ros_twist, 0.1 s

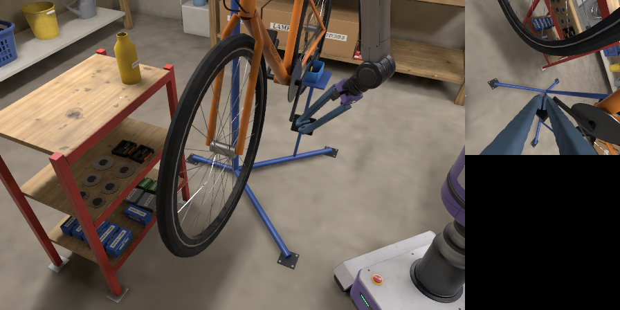R 375 -551 731, 16 -54 -83, 5 -83 55, 0. Camera 1028 416 1581, -25 -70 -66, -94 34 0

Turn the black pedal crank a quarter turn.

twist: {linear: {x: -0.094, y: -0.101, z: -0.161}, angular: {x: -0.17, y: 0.18, z: 0.00}}
gripper: {position: 0.000}
